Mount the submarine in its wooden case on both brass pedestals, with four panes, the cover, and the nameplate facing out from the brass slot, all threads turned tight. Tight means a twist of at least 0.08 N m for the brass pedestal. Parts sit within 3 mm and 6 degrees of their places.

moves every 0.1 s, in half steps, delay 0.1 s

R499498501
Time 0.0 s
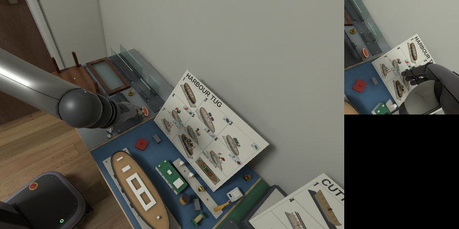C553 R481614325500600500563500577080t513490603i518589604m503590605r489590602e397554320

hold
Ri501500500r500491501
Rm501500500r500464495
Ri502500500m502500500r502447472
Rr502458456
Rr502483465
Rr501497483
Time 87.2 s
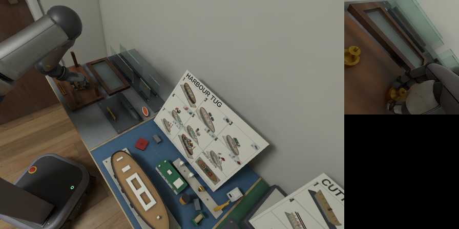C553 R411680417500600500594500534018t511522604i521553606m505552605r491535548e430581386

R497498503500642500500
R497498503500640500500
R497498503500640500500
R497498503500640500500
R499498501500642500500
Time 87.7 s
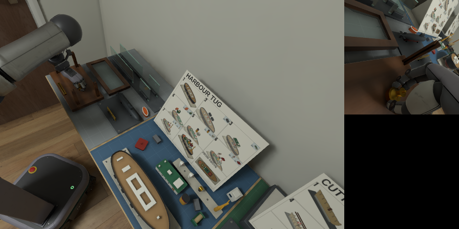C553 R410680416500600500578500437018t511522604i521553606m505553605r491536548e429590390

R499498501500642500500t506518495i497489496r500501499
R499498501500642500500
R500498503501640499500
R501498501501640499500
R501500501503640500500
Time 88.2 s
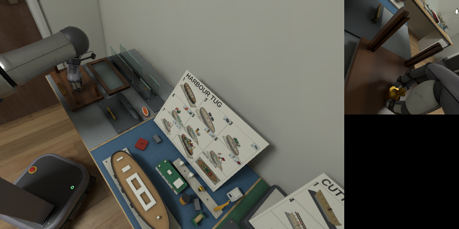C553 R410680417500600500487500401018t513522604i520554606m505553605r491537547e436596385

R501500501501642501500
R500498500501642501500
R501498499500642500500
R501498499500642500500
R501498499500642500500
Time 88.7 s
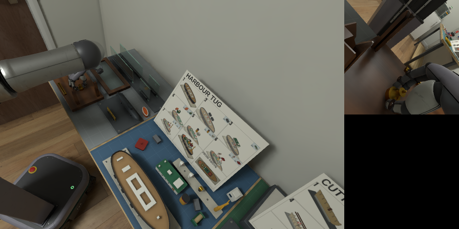C553 R410680417501600500409501459018t513522605i520553606m505552605r491537547e449595369

R501500499501642501500
R501500499501640501500
R499500499501638501500
R493500498501636501500
R492498497501634504500
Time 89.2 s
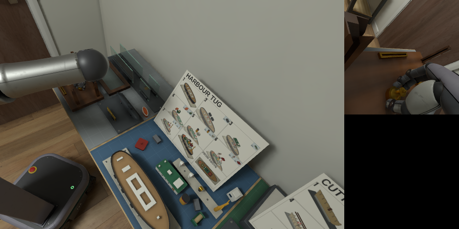C553 R410681417501600499417501556018t513522605i520554606m505552605r491537547e453584358

R497496497503626503500e381374616
R504496499501608499500t504520494i500491497m500495498
R510498499502580496500
R507498499502546496500
hold
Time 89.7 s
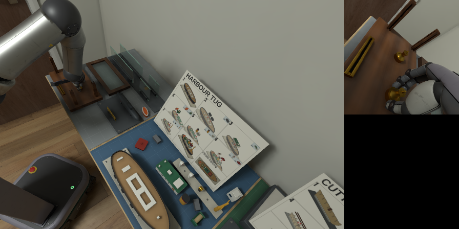C553 R409681417499600499481500598018t513522604i521553605m505552604r491537547e434567376

Rt503514496i497491497m500497499
hold
Rt502515496i497489497m500496499
Rt501514496i498490497
R501498501501496499500t500506499i499496499m500499500
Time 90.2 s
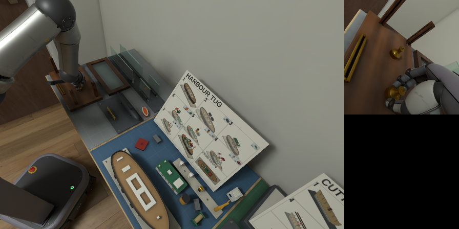C553 R410680417500600500486500599018t515522604i521554606m505552605r491537547e433567377

R501498501501488499500t500499500i500501500m500501500
R499498501500470500500t500498500i500502500m500502500
R496498501500448500500t500497500i500503500m500503500
R490498501499418501500t500496500i500504500m500505500
R490500498500396500500t499494500i500507500m500508500r500499503
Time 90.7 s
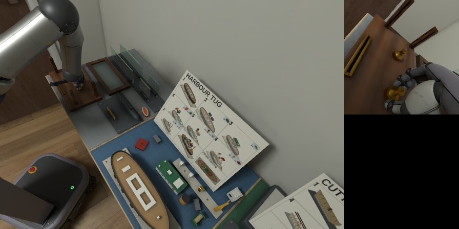C553 R409680417500600500466500594024t515519605i521557606m505554605r491537547e440570371

R496500498501384499500t499496499i499505499r500498505e615642376
R509500498502380496500t498498499r500498505
R511498498501376499500t499500500i499500500r500499505
R506496497500372500500t499502500m500501500r500499504
R497496497500368503500
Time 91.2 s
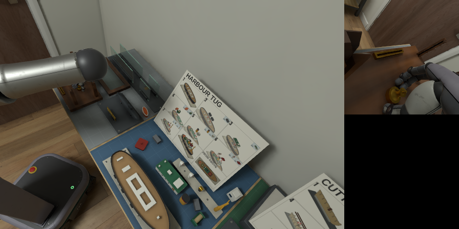C553 R409681417501600500407501536035t513514604i520563605m505561605r491534553e454595357

R496496498500364503500
R496498498499362501500
R496498498500362500500
R496498498499364499500
R496498498499364499500
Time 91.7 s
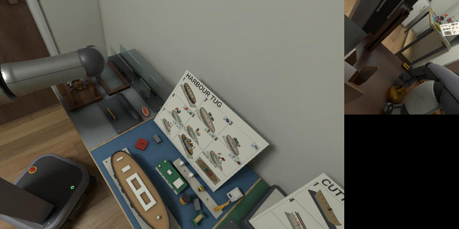C553 R409680417500600501419500442033t513516604i520562606m505562605r491534555e445599375

R499498499499364499500e434486573
R499498499499364499500
R499498499500364497500
R499498499500364497500
R500498500501364499500
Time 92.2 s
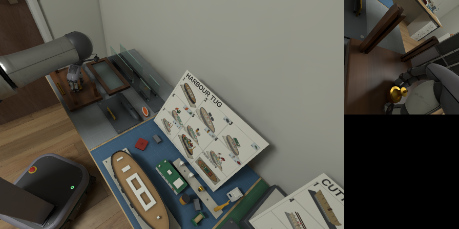C553 R409680416500600500505500400033t513516604i520562606m505562605r491534555e433595387

R500498500499364499500
R497498500499364499500
R497498500499364499500
R499498499500364500500
R497498500500364500500
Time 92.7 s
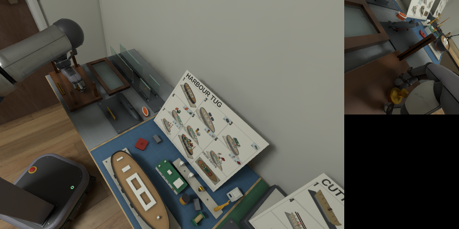C553 R409680417500600500587500451033t513516604i520562606m505562605r491534555e429588389

R497498500500364500500
R497498500500366500500
R497498500500366500500
R497498500500366500500
R497498500501364499500e538462449
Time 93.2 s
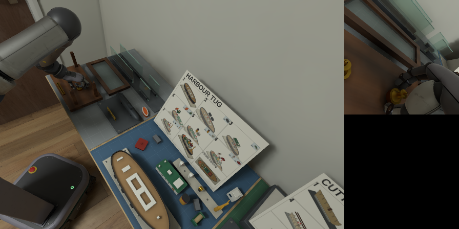C553 R409680417500600500589500546033t513516604i520562606m505562605r491534555e432578384

R496498498500364500500
R496498498500364500500
R496498498500364500500
R499498499500372500500
R500498497500392500500
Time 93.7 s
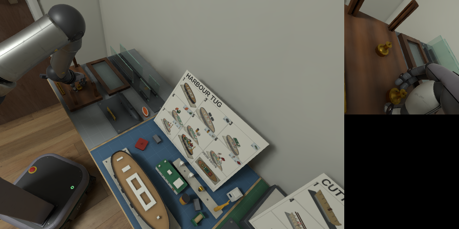C553 R409680417500600500509500600033t513516604i520562606m505562605r491534555e440572372

R501498499500420500500
R501500499500454500500
hold
hold
R499498501
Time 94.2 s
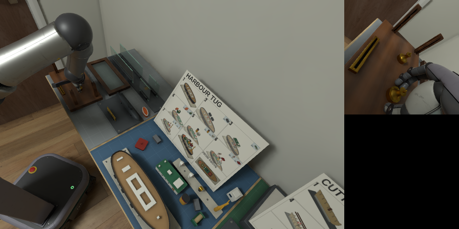C553 R409681416500600500464500593033t513516604i520562606m505562605r491534555e445573367

hold
R499498501t500502500i500495499m500497500
Rt500504500i500494499m500496500
Ri500495500m500496500
Rt500504500i500496500m500496500
Ri500496500m500496500
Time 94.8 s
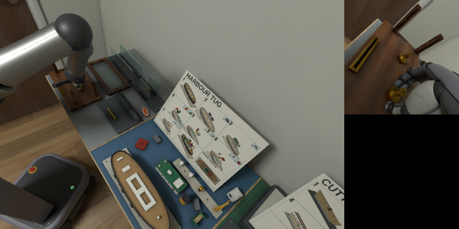C553 R409680417500600500464500593025t513519604i520557605m505558605r491534555e445573367

Rt500503500i500495500m500496500
Rt500499500i500501500m500496500
Rm500496500
Rt500502500i500497500m500499500
Rt500508499i499494499m500498499r500500499
R497498500500502500500t500509499i499494499r500500497
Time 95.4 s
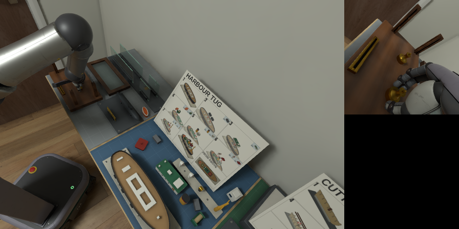C553 R409680417500600500464500593021t513520604i520555606m505554605r491534555e445573367

R497498500500518500500t501509498i499494498m500496498
R497498500500540500500t501510497i499493498m500495498r500500498e488496516
R497498503500576500500t501511497r500500498
R499498501501606499500t501513497i499492498m500494498r500500498
R499498501501628499500t502514497r500500498
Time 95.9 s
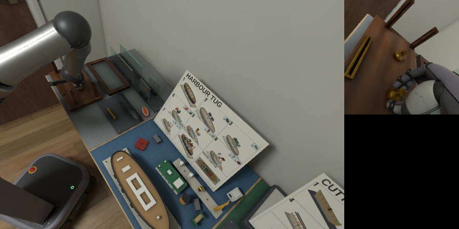C553 R409680417499600500491500600019t512521604i520553605m505553605r491534551e441572371

R499500499501636499500t503517496i499493498m500494498r500501498e454522566
R499500499499640499500t504519495i499493498r500501498
R499498499499640499500m499493497r500501498
R497498500499640499500i498492497
R497500500501640499500r500501499e470546541
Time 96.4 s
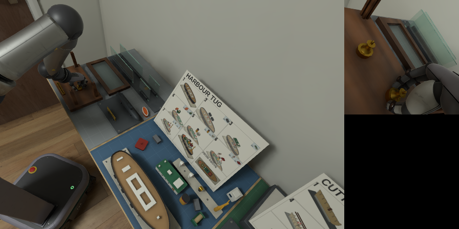C553 R409680416500600500579500562018t511521604i521552605m505552605r491535548e432578384

R497500500501640499500
R497498500500640500500
R496498501500640500500
R496498501500640500500
R497498503500642500500
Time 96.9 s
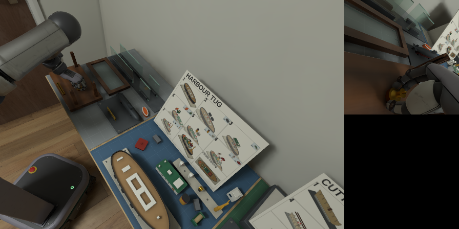C553 R409680416500600500594500466018t511522604i520553605m505552605r491536547e428588390

R497498503500642500500
R497498503501642501500
R497498503503640500500
R499500501501640499500
R499498501500640500500
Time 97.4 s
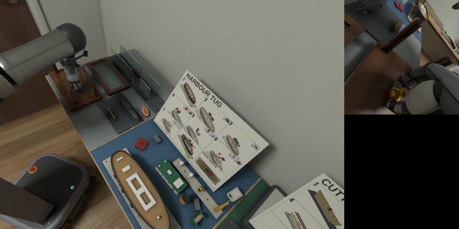C553 R409680416500600500519500402018t512523604i520554605m505553605r491536547e433595387

R500500503500642500500
R500498503501642501500
R500498503500642500500
R499498501500640500500
R499500501500640500500
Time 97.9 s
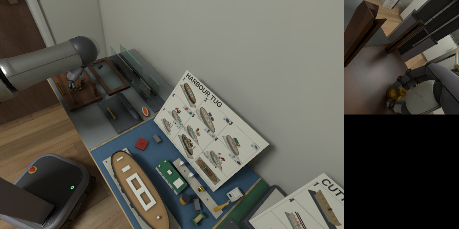C553 R409680416500600500426500433018t513523604i520554605m505553605r491536547e445597375

R500498500501640499500
R500498500503640500500
R500498500501640501500
R499500501501638501500
R494500503501636501500
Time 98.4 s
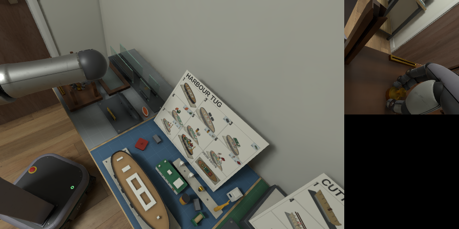C553 R409681417501600500404501528018t513523604i520554605m505553605r491536547e454591357

R490498501503634503500
R494496500503632503500t503518494m500494498r500501499e390360614
R503496500501618501500
R511498501500598494500
R510498499500564494500e429468556
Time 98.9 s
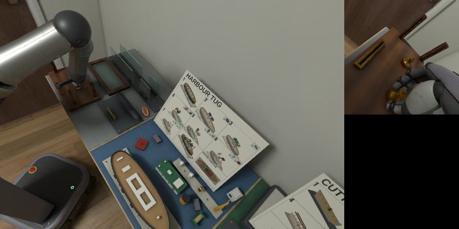C553 R407681417498600500466500594018t513521604i520553605m505552605r491537547e437569374

hold
hold
hold
hold
Rt500517495i498489497
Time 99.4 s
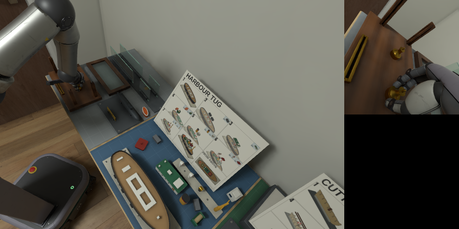C553 R409681417500600500486500599018t515522604i520554606m505552605r491537546e432567378

Rt500511497i499493498m500496499
R500498500500492500500t500503500i500498500m500499500
R500498500500480500500t500499500i500501500m500501500
R499498501500460500500t500498500i500502500m500502500
R496500501500436500500t500497500i500503500m500504500
R492500500500412500500t499495500i500506500m500507500r500500501
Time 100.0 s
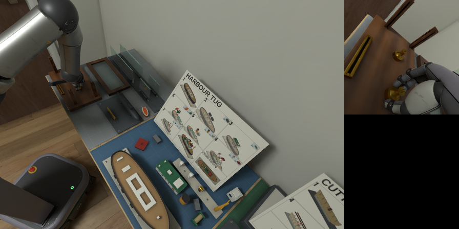C553 R408680417499600500467500595024t515519605i520557606m505555605r491537546e437568374

R492500500500394500500t498495500m500507500r500499504
R499500499500386497500r500499504e607644383
R511498498502382496500m501503500r500499504
R511498498503376497500t499500500r500499504
R504496499501370501500t499502500r500499504
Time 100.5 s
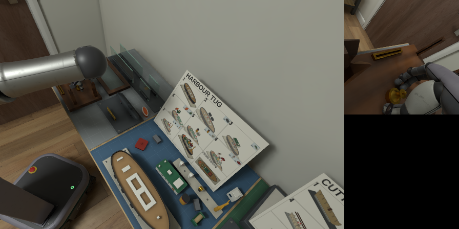C553 R408681417501600500409501541035t513514605i520562606m505562605r491535552e455593356

R497498500500364503500r500499503
R496496498499360501500r500499502
R496498498499358501500
R496498498500358500500
R497498497499358499500
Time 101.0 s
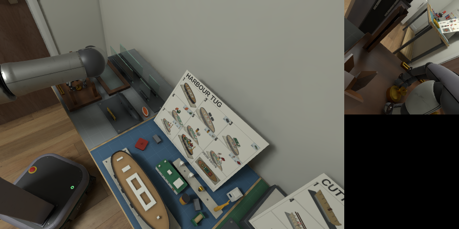C553 R408681417500600501417500444033t513516605i520562606m506562605r491534555e446599373

R497498497499358499500e433490578
R499498499499360499500
R500498500500360497500
R500498500500360497500
R499498499500358497500
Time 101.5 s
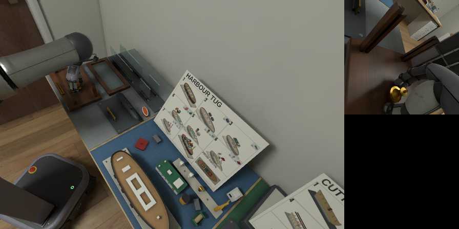C553 R408681417499600501506501400033t513516605i520562606m506562605r491534555e434597386

R499498499500358497500
R499498499499358499500
R499498501499360499500
R499498501499360499500
R497498500500360500500
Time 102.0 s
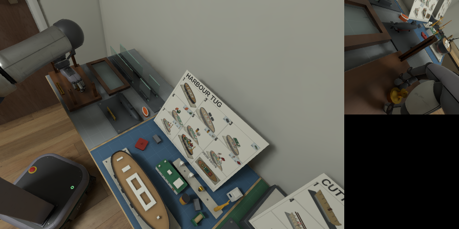C553 R408681417500600500589500454033t513516605i520562606m506562605r491534555e429589390

R499498499500360500500
R499498499500362500500
R497498500500362500500
R497498500500360500500
R496498498500360500500
